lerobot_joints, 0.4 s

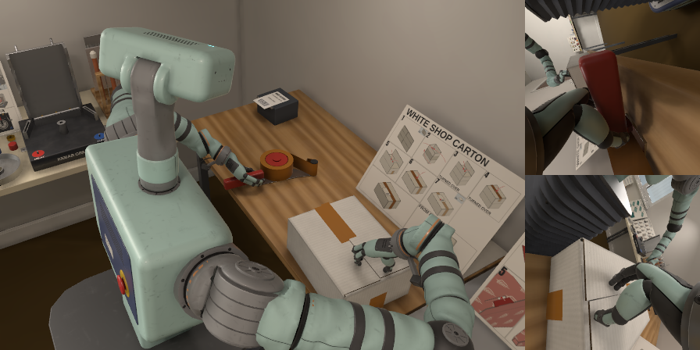R joints 65 52 -66 92 -86 73 68, 458 -104 127, 19 17 -97, -60 80 2, 49, tips 12 10 104, 18 71 105, 3 72 105. L joints 23 81 -63 84 2 44 -34, 436 414 26, 83 -10 -55, 12 99 0, 37, tips 13 -14 104, 18 -64 106, 3 -64 105. Torso joints 274. Base. Camera -122 -609 997, 38 67 -64, 87 -49 0
{"right_j1.pos": 64.8, "right_j2.pos": 52.1, "right_j3.pos": -66.1, "right_j4.pos": 91.7, "right_j5.pos": -86.4, "right_j6.pos": 73.4, "right_j7.pos": 67.7, "right_grip.pos": 61, "right_thumb_x.pos": 11.8, "right_thumb_y.pos": 10.0, "right_thumb_z.pos": 104.3, "right_index_x.pos": 17.8, "right_index_y.pos": 71.2, "right_index_z.pos": 105.0, "right_middle_x.pos": 3.4, "right_middle_y.pos": 71.9, "right_middle_z.pos": 105.1, "left_j1.pos": 22.6, "left_j2.pos": 80.7, "left_j3.pos": -62.9, "left_j4.pos": 83.8, "left_j5.pos": 2.3, "left_j6.pos": 43.7, "left_j7.pos": -33.6, "left_grip.pos": 46, "left_thumb_x.pos": 12.5, "left_thumb_y.pos": -14.5, "left_thumb_z.pos": 104.2, "left_index_x.pos": 17.6, "left_index_y.pos": -63.9, "left_index_z.pos": 105.6, "left_middle_x.pos": 3.3, "left_middle_y.pos": -63.7, "left_middle_z.pos": 105.4, "t1.pos": 273.5, "forward.pos": 0.0, "left.pos": 0.0, "turn_left.pos": 0.0}

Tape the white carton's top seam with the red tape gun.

{"right_j1.pos": 64.6, "right_j2.pos": 51.8, "right_j3.pos": -66.1, "right_j4.pos": 90.9, "right_j5.pos": -86.2, "right_j6.pos": 73.5, "right_j7.pos": 67.0, "right_grip.pos": 65, "right_thumb_x.pos": 13.0, "right_thumb_y.pos": 6.7, "right_thumb_z.pos": 104.5, "right_index_x.pos": 18.1, "right_index_y.pos": 71.9, "right_index_z.pos": 105.1, "right_middle_x.pos": 3.4, "right_middle_y.pos": 72.1, "right_middle_z.pos": 105.2, "left_j1.pos": 22.7, "left_j2.pos": 82.1, "left_j3.pos": -62.6, "left_j4.pos": 85.5, "left_j5.pos": 2.8, "left_j6.pos": 42.9, "left_j7.pos": -32.9, "left_grip.pos": 52, "left_thumb_x.pos": 12.5, "left_thumb_y.pos": -10.4, "left_thumb_z.pos": 104.2, "left_index_x.pos": 17.6, "left_index_y.pos": -68.9, "left_index_z.pos": 105.6, "left_middle_x.pos": 3.3, "left_middle_y.pos": -68.7, "left_middle_z.pos": 105.4, "t1.pos": 273.3, "forward.pos": 0.0, "left.pos": 0.0, "turn_left.pos": 0.0}
